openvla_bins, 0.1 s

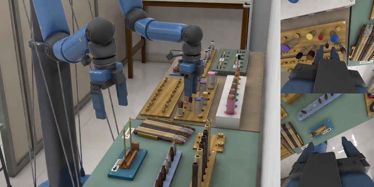R -81 41 1198, 12 94 33, -56 33 -76, 94. L 193 -7 1601, 2 92 39, -60 32 -74, 26. Base. Camera 704, -2 -92 -39

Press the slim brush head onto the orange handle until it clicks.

128 128 128 128 128 128 255 128 128 128 128 128 128 71 128 128 128
